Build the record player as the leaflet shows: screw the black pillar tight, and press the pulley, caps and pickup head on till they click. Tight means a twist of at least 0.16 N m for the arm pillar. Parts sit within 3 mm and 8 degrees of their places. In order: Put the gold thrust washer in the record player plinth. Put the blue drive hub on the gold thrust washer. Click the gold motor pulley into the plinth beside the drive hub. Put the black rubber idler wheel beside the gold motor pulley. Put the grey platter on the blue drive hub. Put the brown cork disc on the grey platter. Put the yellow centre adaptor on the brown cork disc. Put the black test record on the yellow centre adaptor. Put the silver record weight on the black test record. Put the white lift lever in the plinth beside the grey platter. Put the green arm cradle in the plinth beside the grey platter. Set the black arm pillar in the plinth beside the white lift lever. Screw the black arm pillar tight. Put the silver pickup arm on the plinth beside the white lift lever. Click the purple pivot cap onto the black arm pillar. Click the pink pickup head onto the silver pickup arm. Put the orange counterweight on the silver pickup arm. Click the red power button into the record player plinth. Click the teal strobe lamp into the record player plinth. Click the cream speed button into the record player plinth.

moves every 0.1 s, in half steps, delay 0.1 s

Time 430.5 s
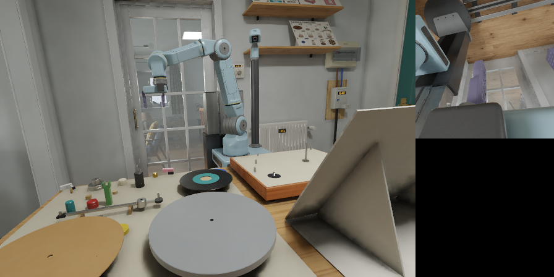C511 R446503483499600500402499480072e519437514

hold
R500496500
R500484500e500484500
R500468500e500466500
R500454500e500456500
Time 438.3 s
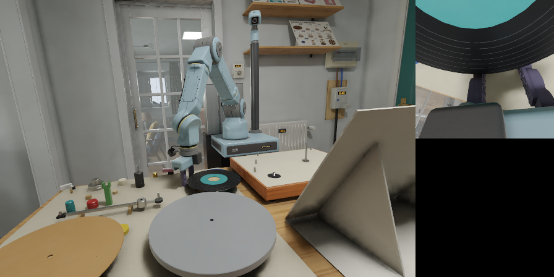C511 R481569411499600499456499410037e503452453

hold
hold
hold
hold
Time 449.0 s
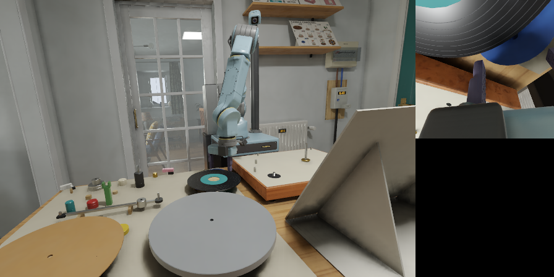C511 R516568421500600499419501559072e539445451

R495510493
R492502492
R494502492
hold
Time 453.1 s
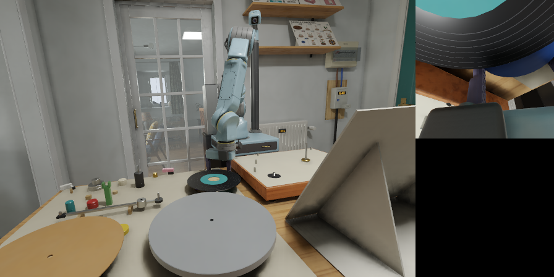C511 R515569420500600499410501543071e536445450

R504498509
R500498526
R496498543
R494498548
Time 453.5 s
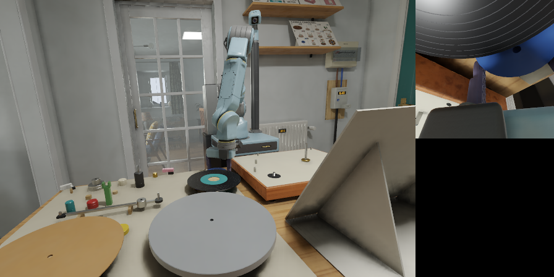C511 R515568426500600499410501543071e534443452

R493498546
R497492529
R498480510
R500458500
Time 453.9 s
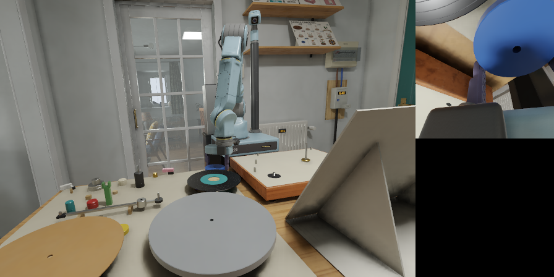C511 R514566432500600499410501543071e531440455

R504436498
R531436496
R559450491500502500500
R580464489500504500500
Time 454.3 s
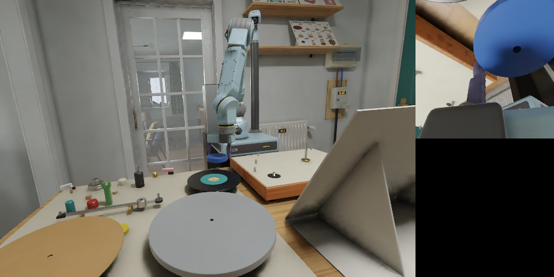C511 R521554431500600499410501543071e541432464

R592470488500504500500
R596474486500504500500
R598476485500504500500
R600476486500504500500
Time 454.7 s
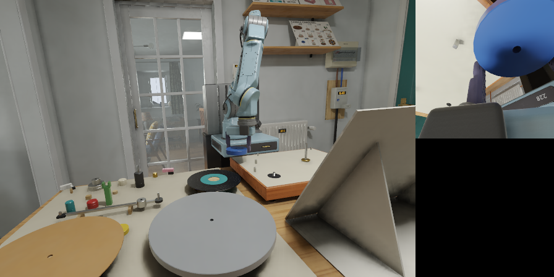C511 R541548429501600499411501546071e557429471

R599476487
R598474485500504500500
R599474487500504500500
R597476488500504500500
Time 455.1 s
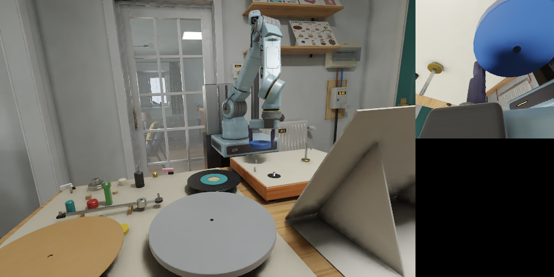C511 R563542426500600499413501549071e570429477

R599476487502504499500
R598476485502504499500
R596476486500504500500e550512522
R594476487499504498500e548514521
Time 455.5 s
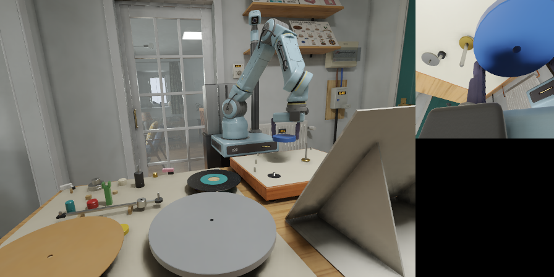C511 R584537423500600500415500552071e581431482

R590480488
R562496492500502500500
R534510494
R514512498
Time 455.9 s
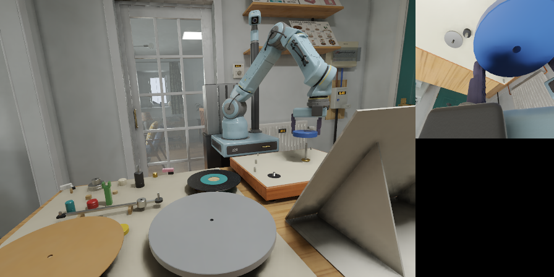C511 R598536421501600500416501554071e588435484

hold
hold
hold
R499516498
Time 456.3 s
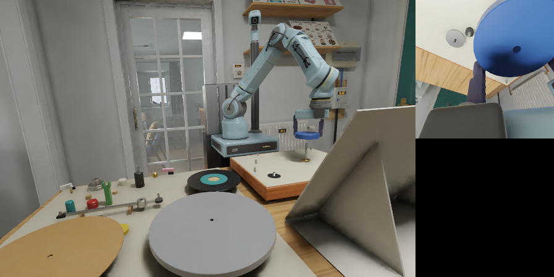C511 R599536421501600500415501553071e589435483

R497530499
R497530499
R499522498
R500524500
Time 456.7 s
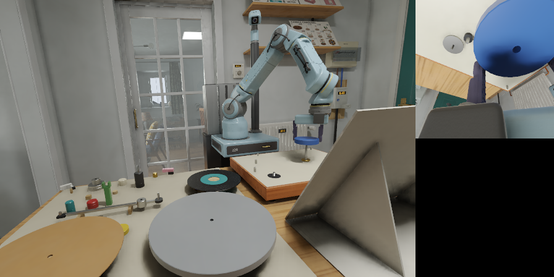C511 R598541421501600500415501553071e590437481

R500534500
R500542500
R499546498
R500544500
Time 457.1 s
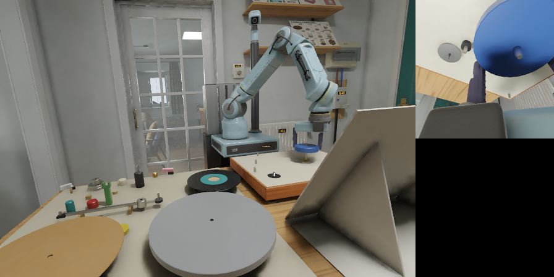C511 R599549421501600500416501553071e591441478

R498536501
R498524501
R499514498
hold
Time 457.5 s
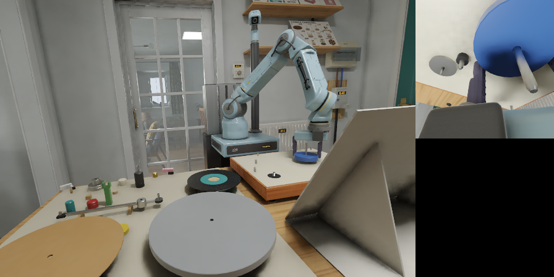C511 R599556421501600500415501553071e593445474

hold
R500500500500500500510
hold
hold
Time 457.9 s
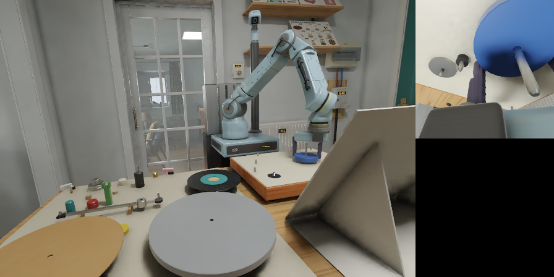C511 R599557420501600500416501554072e593445474

R501500502
R502498504
R502498504
hold
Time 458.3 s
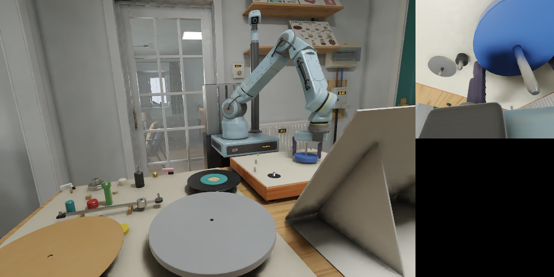C511 R599556421501600500416501554072e593445474

hold
R502468499
R502434499
R501410502
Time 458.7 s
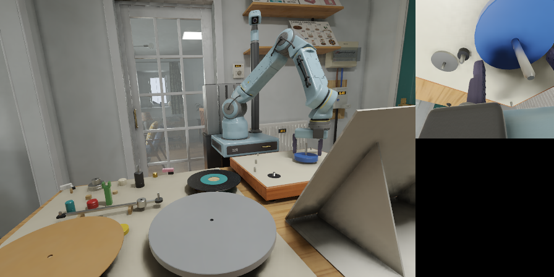C511 R599550421501600500416501554072e592441477

R494408500500500500460
R468436500500500500460
R437470500500500500460
R412500502500502500462
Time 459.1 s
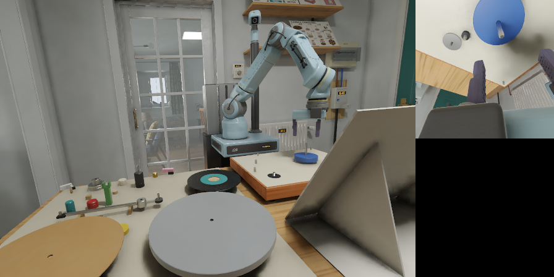C511 R594536421501600499416501553057e587434483

R399512503
R395516502
R392520501e460494476
R395520502500502500500e459496474
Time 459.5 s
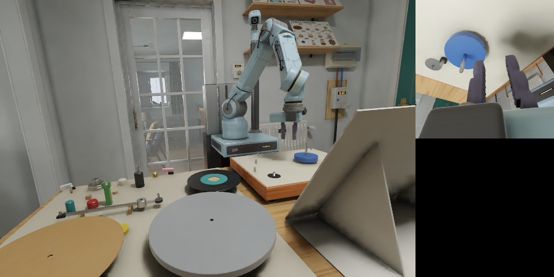C511 R570539422501600499416502554025e575430478

R395518502
R393518503501502502500
R395518502
R396518504500502500500
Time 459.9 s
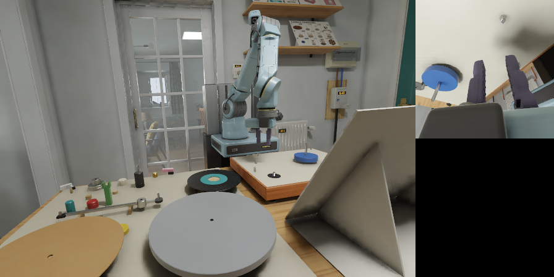C511 R547543423501600499417501555025e563430472

R395518502
R395518502
R399520503501502502500
R395520502
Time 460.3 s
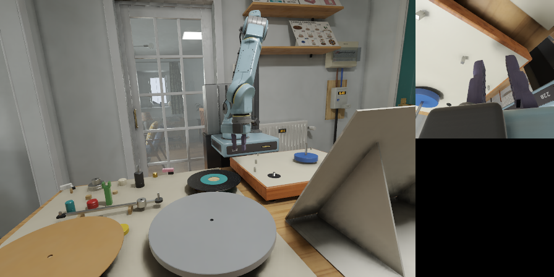C511 R524547423501600499417501556025e549432465

R393520503500502500500
R395518502
R398518504498502501500
R397518502
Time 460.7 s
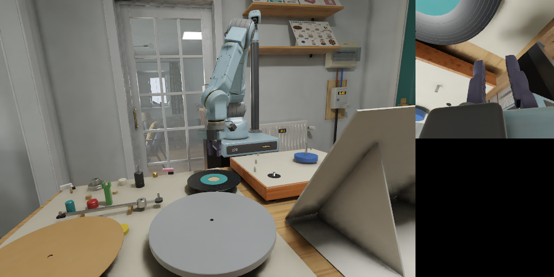C511 R501552424500600499418501557025e534436460

R395518502500502500500
R395518502e436530481
R398520504
R395520502
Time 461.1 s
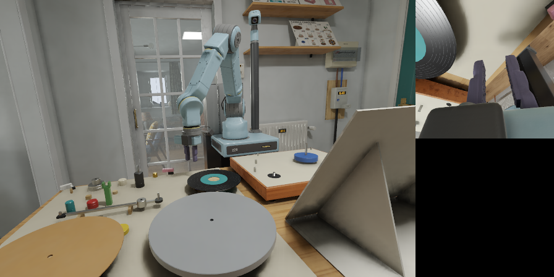C511 R479556424501600499418501558025e519442456

R393520503498502501500
R398518504
R401518502501502502500
R416516502
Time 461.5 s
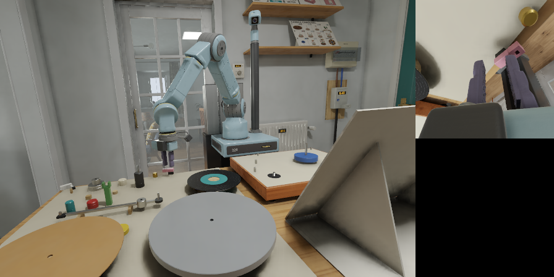C511 R456560425500600499419501559025e503450454

R438512502
R466504501
R489502500
hold
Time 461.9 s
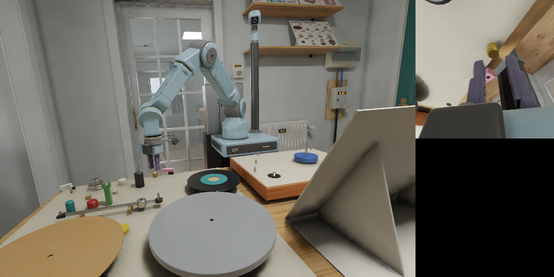C511 R447561425500600499419500559025e498454454

hold
R500508500
R499518498
R499526498
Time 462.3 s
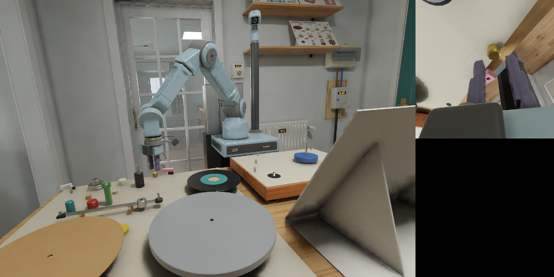C511 R447563425499600499419500559025e497455453

R500528500
R498524501
R496516502
R497508503
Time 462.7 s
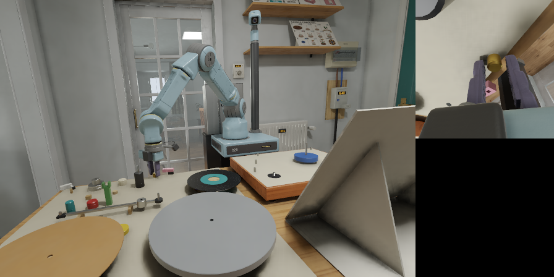C511 R447568425500600499419500559025e496458452

hold
R500500500
R500500500500500500475
R500500500
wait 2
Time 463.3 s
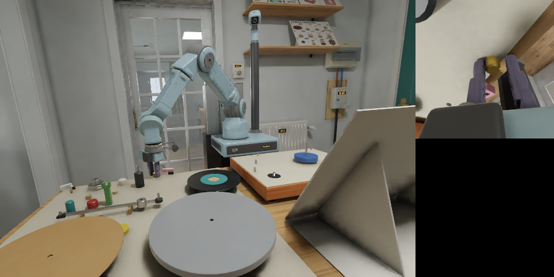C511 R447568425500600499419500559025e495458452

hold
hold
hold
hold
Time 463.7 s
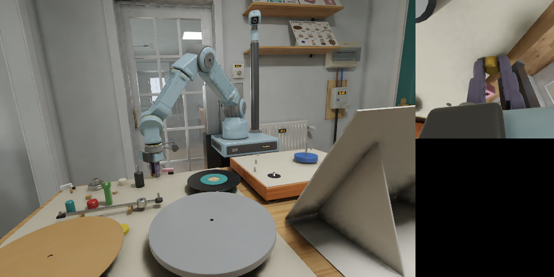C511 R447568425500600499419500559017e495458452

hold
hold
R500472500
R506448500
R536444498
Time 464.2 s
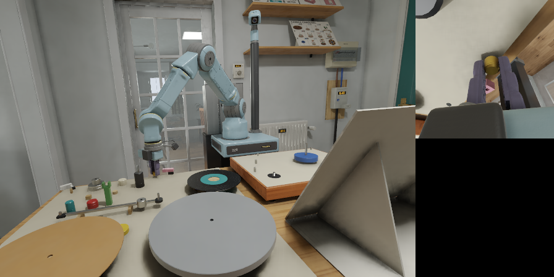C511 R447563425499600499419500559017e497455454

R567458494
R594468491
R605478491
R608484490e576468501
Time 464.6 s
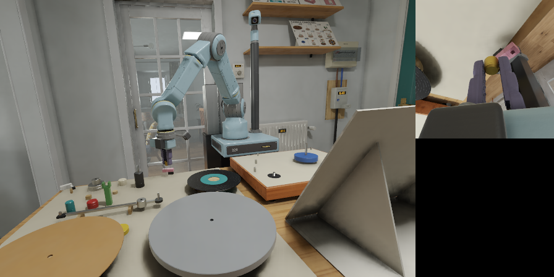C511 R466556424499600499419500559017e511445455

R608486490e577472503
R611484491e577472507
R607484492e574476511
R607484492e573478513
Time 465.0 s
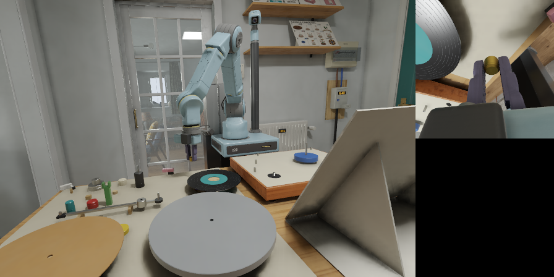C511 R489552422500600499419500559017e527439457

R611486491e576480516
R609486492
R613484490
R613484490
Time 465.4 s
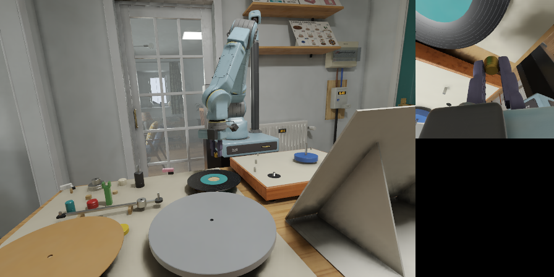C511 R514549420500600499419501559017e544435461

R611484491
R609484492
R609486492
R608486490
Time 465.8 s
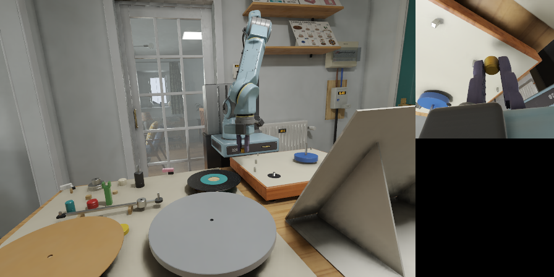C511 R538546418500600499419501559017e559433466

R611484491
R609484492
R609486492
R613486490
